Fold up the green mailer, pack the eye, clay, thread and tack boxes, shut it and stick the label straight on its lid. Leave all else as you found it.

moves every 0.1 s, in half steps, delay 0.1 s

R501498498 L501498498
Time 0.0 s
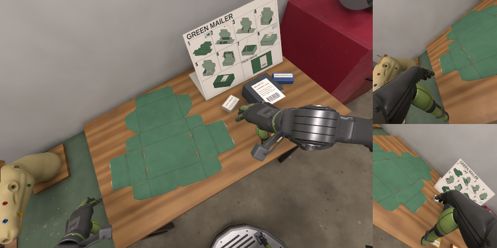C562 R527626307500600500448500586096t515488623i521606624m504606625r487607622l472604602e608613285 L406645249500600500553500415096t515512623i521394624m504394625r487393622l472396602e406638165

R501494498 L501494498
R501484498e500486500 L501484498e500486500
R501470498e500472500 L501472498e500472500
R501460498e500462500 L501458498e500462500
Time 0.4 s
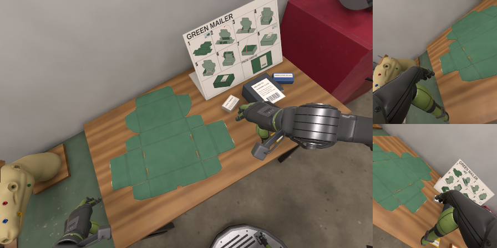C562 R527624307500600500448501586096t515488623i521606624m504606625r487607622l472604602e608612285 L406643249500600500553500415096t515512623i521394624m504394625r487393622l472396602e406637165

R501452498e497458500 L501450498e500458503
R501444498e496452502 L501444498e499452504
R501450498e497456500 L501450498e500456503
R500458497e500458500 L501456498e500458500
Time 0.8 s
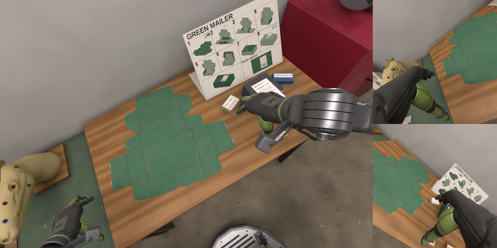C562 R527614307500600500448500586096t515488623i521606624m504606625r487607622l472604602e607603285 L406633249500600500553500415096t515512623i521394624m504394625r487393622l472396602e406628166

R500458497e500458500 L501458498e500458500
R502456497e500460500 L500458497e500460500
R502456497e500462500 L500458497e500460500
R501458498e500460500 L501456498e500460500
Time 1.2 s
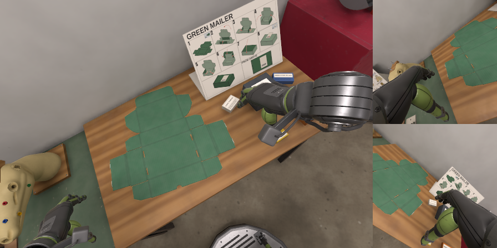C562 R527605306500600500448500586096t515488623i521606624m504606625r487607622l472604602e607594285 L406624249500600500553500415096t515512623i521394624m504394625r487393622l472396602e406619166

R501460498e500460500 L501458498e500460500
R501462498e500462500 L501460498e500462500
R501460498e500462500 L501462498e500462500
R501460498e500462500 L501460498e500462500
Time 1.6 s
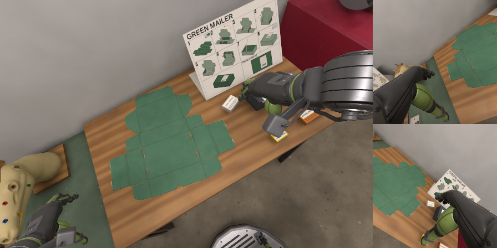C562 R527596307500600500448501586096t515488623i521606624m504606625r487607622l472604602e607585285 L406615249500600500553500415096t515512623i521394624m504394625r487393622l472396602e406610166

R501460498e500462500 L501460498e500462500
R501466498e501466498 L502466497e501466498
R501478498e503474500 L502478497e501474496
hold
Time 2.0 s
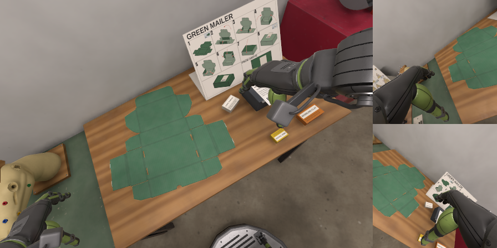C562 R527589307500600500448500586096t515488623i521606624m504606625r487607622l472604602e607577285 L406608249500600500553500415096t515512623i521394624m504394625r487393622l472396602e406602165

hold
hold
hold
hold
B502501498
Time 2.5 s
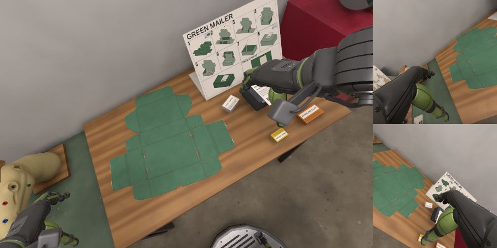C562 R527589307500600500448500586096t515488623i521606624m504606625r487607622l472604602e608575285 L406608249500600500553500415096t515512623i521394624m504394625r487393622l472396602e406600165

B510504489
B523509476
R495500503 B534513466
B536515465
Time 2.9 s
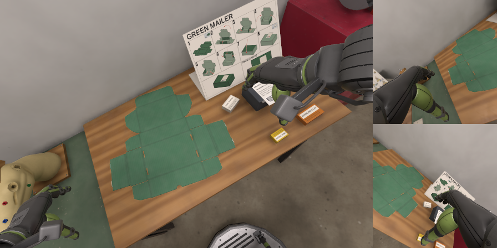C562 R529588308500600500451500587096t515488623i521606624m504606625r487607622l472604602e608575285 L406607255500600501550501413096t515512623i521394624m504394625r487393622l472396602e402600172

B528512473
B514506486
hold
hold
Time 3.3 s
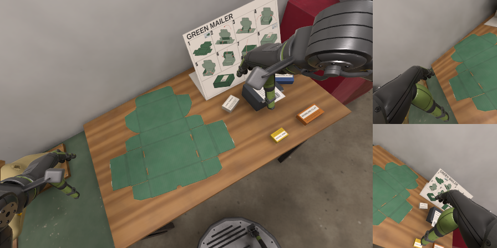C562 R526590320501600499458502591096t515488623i521606624m504606625r487607622l472604602e606575287 L399609276501600499542499409096t515512623i521394624m504394625r487393622l472396602e392600191

hold
hold
hold
hold
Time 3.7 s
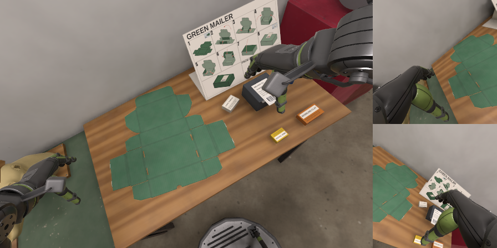C562 R530588316500600500458500591096t515488623i521606624m504606625r487607622l472604602e606575286 L403607273500600501543501409096t515512623i521394624m504394625r487393622l472396602e392600190

hold
hold
hold
R502498497
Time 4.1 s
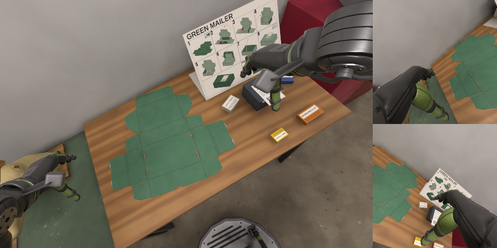C562 R528589317500600500458501591096t515488623i521606624m504606625r487607622l472604602e606575287 L401608274500600500543500409096t515512623i521394624m504394625r487393622l472396602e392600190

R498502499
R494506495496498502500
R489510489491496505500
R485516480487496510500
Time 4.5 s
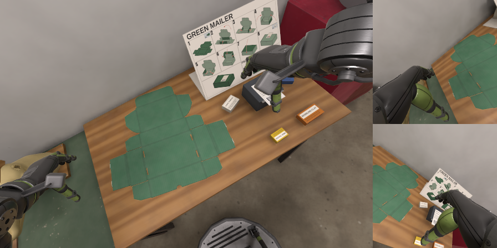C562 R528589317500600498458501591096t515488623i521606624m504606625r487607622l472604602e606576286 L402608274500600500543500410096t515512623i521394624m504394625r487393622l472396602e392600190

R481524470482494514500
R475530460475492516500
R470532454471492518500 L501498498
R465532444464494523500e507518495
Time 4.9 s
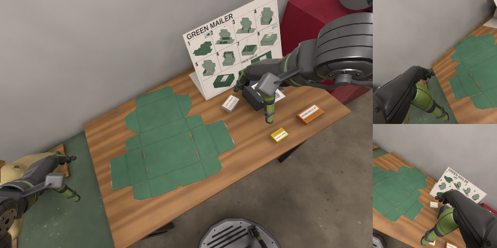C562 R523595310491598484453510588096t515488623i521606624m504606625r487607622l472604602e607579286 L402607274500600500543500409096t515512623i521394624m504394625r487393622l472396602e392600190

R462530438457494525500e511520493
R463526430451496527500e512524491
R462520422444500530500
R463508418437504532500
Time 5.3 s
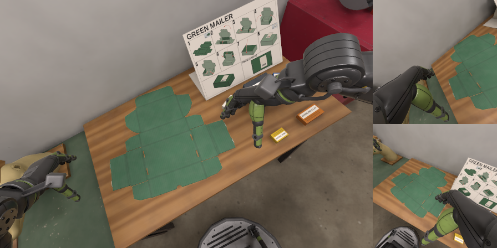C562 R514601296475586455446527580096t515488623i521606624m504606625r487607622l472604602e609584285 L402608274500600500543500410096t515512623i521394624m504394625r487393622l472396602e392600190

R465496422430506531500
R468484427424512532500
R471472439418518530500
R476462453411522529500e523526477
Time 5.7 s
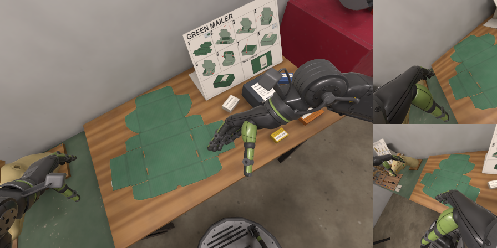C562 R505600278455544422441551563096t515488623i521606624m504606625r487607622l472604602e612591282 L402608274500600500543500409096t515512623i521394624m504394625r487393622l472396602e392600190

R480458474405526524500
R484458498400530521500
R482454526397534518500
R477446558396536515500e503516492
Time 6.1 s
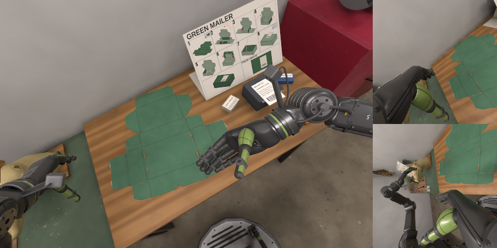C562 R500588273437478425438573530096t515488623i521606624m504606625r487607622l472604602e617597277 L402608274500600500543500410096t515512623i521394624m504394625r487393622l472396602e392600190

R475448584398534514500e495508503
R477462601397534511500e488508509
R482486610394534509500e487512507
R488512613391532506500e487512507
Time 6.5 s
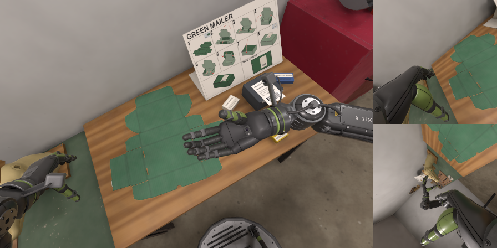C562 R494577292429432482433573489096t515488623i521606624m504606625r487607622l472604602e616600276 L402608274500600500543500410096t515512623i521394624m504394625r487393622l472396602e392600190

R493540609392530502500e488512506
R498564600392530499500e488512506
R501584587393528497500
R504602569394526496500
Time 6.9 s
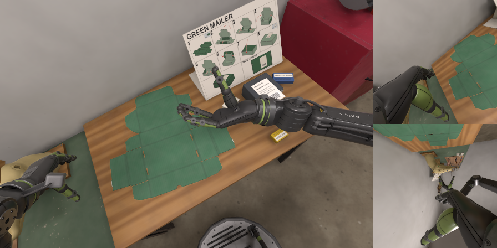C562 R493585319435445553424547455096t515488623i521606624m504606625r487607622l472604602e613602278 L402608274500600500543500409096t515512623i521394624m504394625r487393622l472396602e392600190

R507612549397526493500e485510506
R509618525401524491500
R511622506402522489500
R511618486406520487500
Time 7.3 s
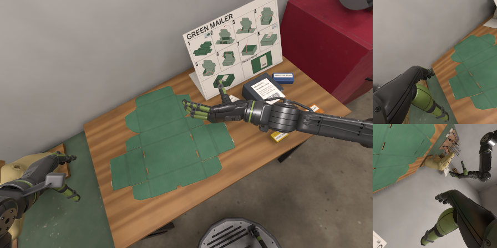C562 R494612332448505585415511448096t515488623i521606624m504606625r487607622l472604602e610605279 L402608274500600500543500409096t515512623i521394624m504394625r487393622l472396602e392600190

R513608470411518487500e488508506
R515596455417516486500
R512582446423514485500
R510566445431512484500
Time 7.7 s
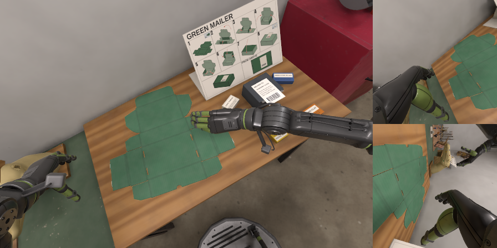C562 R498639326463563568408488462096t515488623i521606624m504606625r487607622l472604602e608606280 L402608274500600500543500410096t515512623i521394624m504394625r487393622l472396602e392600190

R506550447438510485500
R504536450444510487500
R504528450450508489500
R505520455457506490500e488498509
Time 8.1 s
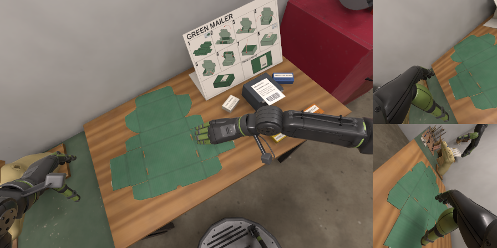C562 R500652313476592532404483477096t515488623i521606624m504606625r487607622l472604602e605607282 L402608274500600500543500410096t515512623i521394624m504394625r487393622l472396602e392600190

R505514461465504490500e488496509
R505506468472504491500e491498505
R504504472478502493500e492500504
R503502480484502495500e495500503
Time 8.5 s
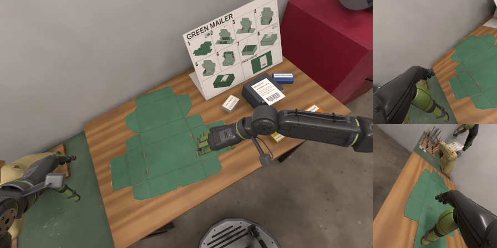C562 R501656303484599506402485486096t515488623i521606624m504606625r487607622l472604602e602607283 L402607274500600500543500409096t515512623i521394624m504394625r487393622l472396602e392600190

R503500487491500498500
R502498494497500500500
R501498498
hold
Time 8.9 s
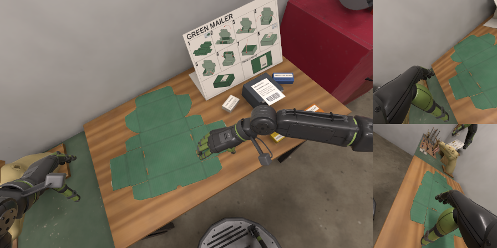C562 R501657300486599498402486488096t515488623i521606624m504606625r487607622l472604602e602607283 L402608274500600500543500410096t515512623i521394624m504394625r487393622l472396602e392600190

R500498500500500500500
hold
Li499500500m500504500
Li498500500m500524497r500516501l500505502
Li496500500m501550480r500543492l502529507
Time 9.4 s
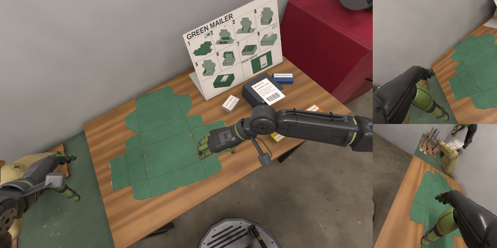C562 R501657300486599498402486488096t515488623i521606624m504606625r487607622l472604602e602607283 L402608274500600500543500410096t515512623i521394624m504395625r487393622l472396602e392600190

Li495500500m502554456r502561465l506557491
Lm502532457r503546448l507557463
Lm501511475l504531455
Ll500507469
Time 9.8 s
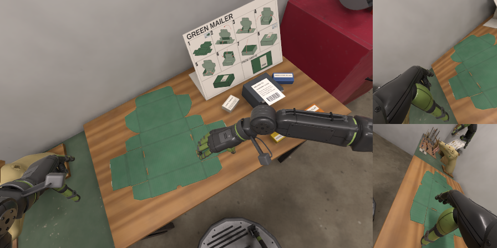C562 R501657300486599498402486488096t515488623i521606624m504606625r487607622l472604602e602607283 L402608274500600500543500410072t515512623i516396624m506454585r489457588l478455592e392600190

Lm500501495l500500490
Lr500500496l501499495
Ri499500500m500496500 Ll501499497
Ri498500500m500476497r500484501l500495502 Lr500500498
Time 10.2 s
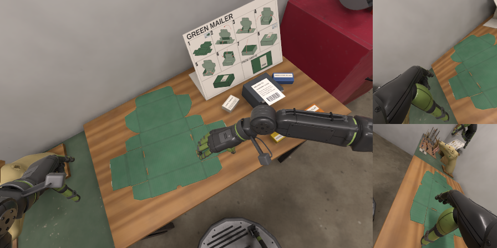C562 R501657300486599498402486488096t515488623i521606624m504606625r487607622l472604602e602607283 L402608274500600500543500409071t515512623i515396624m506456575r490460569l479462562e392600190

Ri496500500m501450480r500456492l502471507 Lr500500499
Ri495500500m502446456r502439465l506443491
Rm502467457r503454448l507443463
Rm501489475l504469455
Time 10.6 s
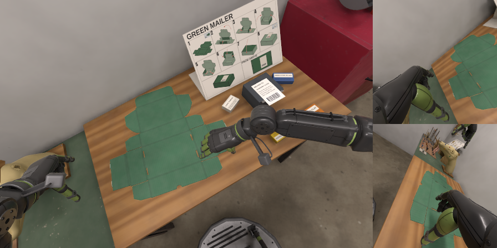C562 R501657300486599498402486488077t515488623i517606624m505555603r488559610l474570608e602607283 L402608274500600500543500409071t515512623i515396624m506456574r490460566l479461559e392600190

Rl500493469
Rm500499495l500500490
Rt500503501i500497501r500501496l501501495 Lt500497501i500503501
R501502498t500512501i500488501r500501496l501501497 L504512498500510500500t500488501i500512501
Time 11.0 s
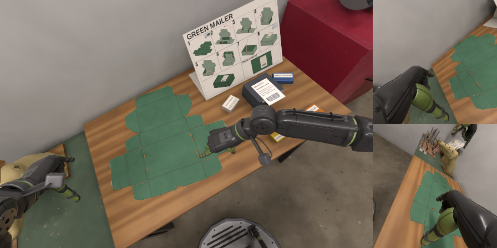C562 R501657300486599498402486488071t515488623i515604624m506544577r490539570l478538562e602607283 L402608274500600500543500409071t515512623i515396624m506456574r490460566l479461559e392600190

R500506497t500511501i500488501 L510532497503524500500t500489501i500512501
R500512497t500511500i500490496 L515556497504540498500t500489500i500510496
R499516494t500509495i500490488 L518572496505552497500t500491495i500510488
R499518494t500511489i501488483 L521584496507562498500t500489489i501512483
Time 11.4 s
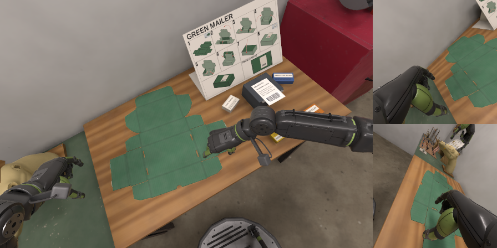C562 R501659300486599498402486488051t515500624i515590625m506543574r490540566l479539559e602608283 L403614274501600502527501404052t515500624i515410625m506456574r490460566l479461559e392604185

R500520497t500512483i500495490 L522586497507564498500t500488483i500505490
R500520497t499505490i500497493 L522590497507566498500t500495490i500503493
R500520497t500504493 L522590497507566498500t500496493
R500520497t500503500i500496499r500500499 L525592497507566498500t499497500i500504499r500500499
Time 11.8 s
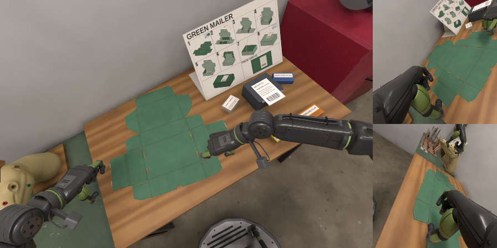C562 R501663300486599498402486487032t516514610i516579610m506543574r490540566l479539559e601610283 L408634274504600505480506402032t516486610i516421610m506456574r490460566l479461559e394610177

R500520497t501502498i500500499r499500500 L525590497507566498500t500498498i500500499
R500520497i500501500r499500500 L522588497507566498500i500499500
R500520497r500500501 L521588499507566498500
R498522496 L521582499507558498500
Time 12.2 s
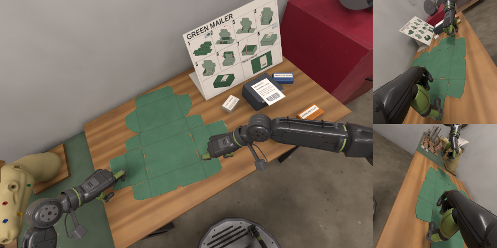C562 R500668299486599498402486488029t516517607i516577607m506543574r490540566l479539559e600612282 L413654274509599506436511424029t516483607i516423607m506456574r490460566l479461559e398618180

R498526496 L520572500506548499500
R497528498 L518560499504534501500
R495528496r500500499 L514548501503520500500
R494524495 L508534499502508501500
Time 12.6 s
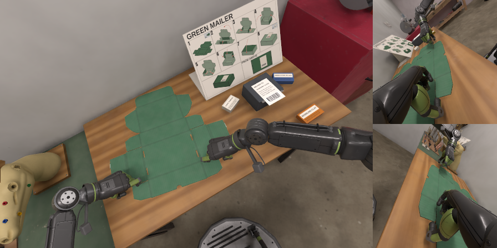C562 R500674299486599498402486487029t516516607i516578608m506543574r490540567l479539559e599615281 L417671274512599506414514451030t516484607i516422608m506456574r490460566l479461559e404624190

R495520496 L506522499
R497510498 L504510498
R500508497 L503502500500500500500
Rt500499500
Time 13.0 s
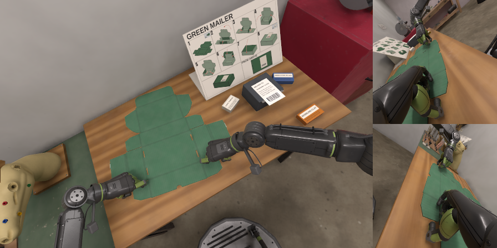C562 R498677299486599499402486488029t516516607i516578608m506543574r490540566l479539559e597617281 L419676274512599506412514455030t516484607i516422608m506456574r490460566l479461559e406626191

R500508497
hold
Lt500501500
R498508496t499499500 L503500500
R491506493 L509504502
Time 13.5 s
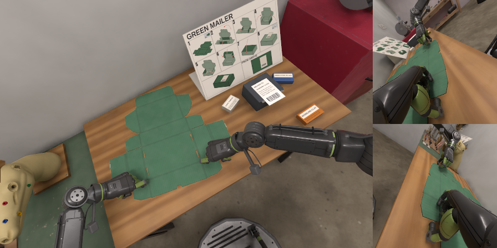C562 R498677299487599499402487488030t516516607i516578608m506543574r490540566l479539559e597617281 L419676274512599506412514455030t516484607i516422608m506456574r490460566l479461559e406626191

R482504491 L515508504
R480504490 L516508505
R486504492 L518508504
R492502494t501501500 L514506501
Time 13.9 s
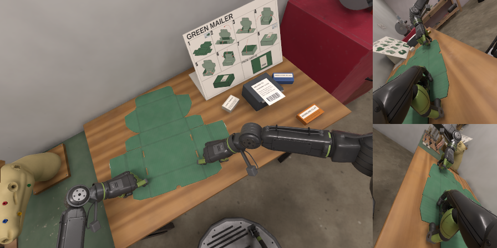C562 R496677298487599499402487488031t515515607i516578608m506543574r490540566l479539559e595617282 L420676275512599506412513454031t516485607i516422608m506456574r490460566l479461559e406627192

R492500494 L513504500t500498500
R492494494 L513498500t500497499
R493486492497500500500t501503499e497490508 L514490501498500499500
R489476491499500494500t501504499 L516480502498500503500
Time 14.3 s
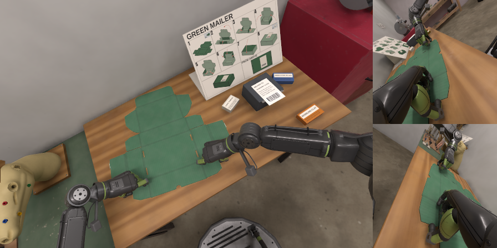C562 R495677298487599499402487487032t515513608i516578608m506543574r490540566l479539559e594617282 L420676275511599506412513455032t516486608i516422608m506456574r490460566l479461559e406627192

R492472494t501505498 L512474501499500504500t501496498
R507478498500500503500t501506497 L498480496502500497500t501495498
R519494502498500509500t501506497 L489496491503500492500
R519512502 L486514492502500494500t501496498
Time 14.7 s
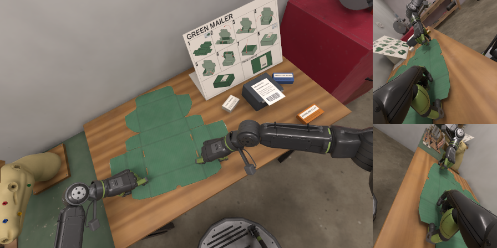C562 R496673298489599499401489487030t516516608i516578608m506543574r490540566l479539559e595614283 L420673275510599505412511454031t516485607i516422608m506456574r490460566l479461559e405625192

R512522501t500499500 L491522495t500500499
R503520500t500497501 L498520499t500502501
R494512498 L507514501t499503501
R485504493 L516506502
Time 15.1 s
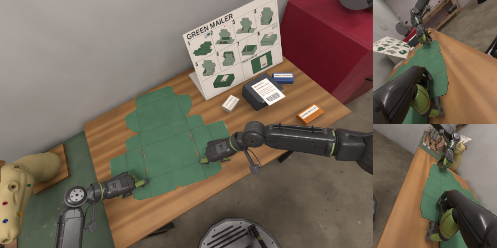C562 R498677298487599498402486487028t516517606i516578608m506543574r490540566l479539559e597616282 L419677274513599506412514455028t517482606i516422608m506456574r490460566l479461559e406627191

R483500492 L520504503
R488494496 L518498504
R491484495t500501500 L516488502
R489472494500500503500 L516476502
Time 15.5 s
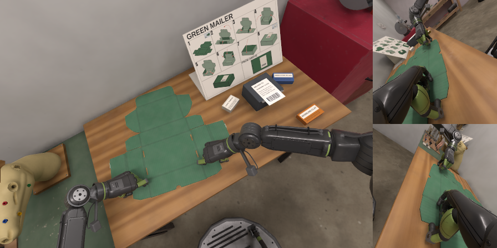C562 R496677298487599498402487487031t516514607i516578608m506543574r490540566l479539559e595617282 L420676275511599506412513454032t515486607i516422608m506456574r490460566l479461559e406627192

R485462493t500503499 L518464504502500497500t501497499
R480458490499500507500t500505498 L525460504505500494500t501495498
R479464488498500509500t500506497 L526466505503500492500
R482478491 L522482504t501493497
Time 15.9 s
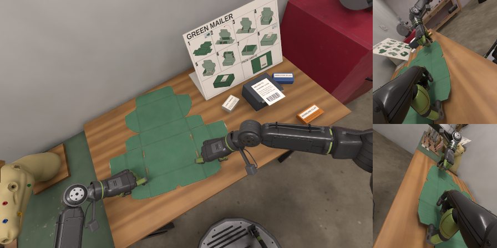C562 R494671297486599498402486487034t516512609i516578608m506543574r490540566l479539559e595615283 L422670275513599507412515454034t515488609i516422608m506456574r490460566l479461559e405626191

R487494495499500504500t501507497 Lt502493497
R489502494t501507497 Lt501493497
hold
Rt500506497 Lt501494498
